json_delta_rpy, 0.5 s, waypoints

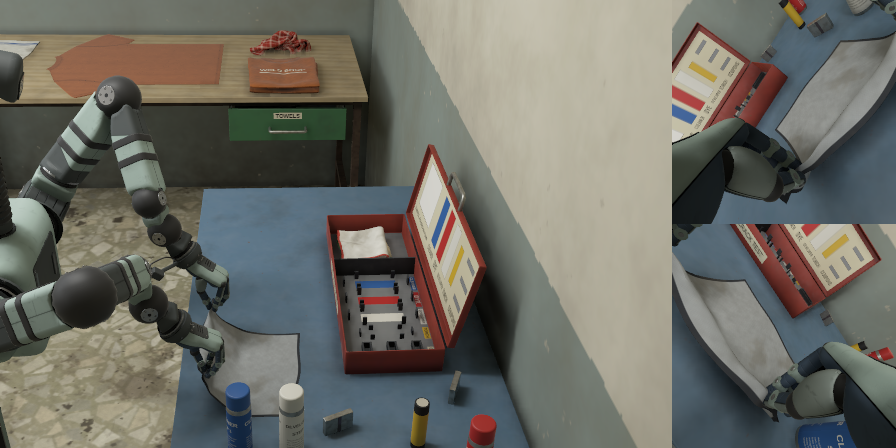R 434 -105 90, 0 0 -100, 99 16 0, 0, tips 13 32 105, 17 40 105, 3 43 106, -11 38 102. L 437 90 91, 1 0 -100, -98 18 -1, 0, tips 13 -30 105, 18 -42 105, 3 -40 105, -11 -39 103. Base. Camera 563 -1296 1132, 8 85 -52, 100 -8 3

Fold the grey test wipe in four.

{"right": {"position": {"x": 7.6, "y": 0.4, "z": 14.8}, "rotation": {"roll": 0.2, "pitch": -0.7, "yaw": 0.3}, "thumb": {"thumb_x": 3.1, "thumb_y": 28.8, "thumb_z": -13.6}, "index": {"index_x": -1.6, "index_y": -15.0, "index_z": -7.0}, "middle": {"middle_x": 1.1, "middle_y": -9.2, "middle_z": -4.8}, "ring": {"ring_x": 0.0, "ring_y": -0.1, "ring_z": 0.0}}, "left": {"position": {"x": 7.9, "y": -0.6, "z": 14.8}, "rotation": {"roll": 0.2, "pitch": 0.9, "yaw": 0.0}, "thumb": {"thumb_x": 2.9, "thumb_y": -24.9, "thumb_z": -11.0}, "index": {"index_x": -1.6, "index_y": 14.7, "index_z": -6.9}, "middle": {"middle_x": 0.7, "middle_y": 6.3, "middle_z": -3.6}, "ring": {"ring_x": 0.1, "ring_y": 0.6, "ring_z": -0.3}}, "base": {"forward": 0.1, "left": -0.1, "turn_left": 0.0}}
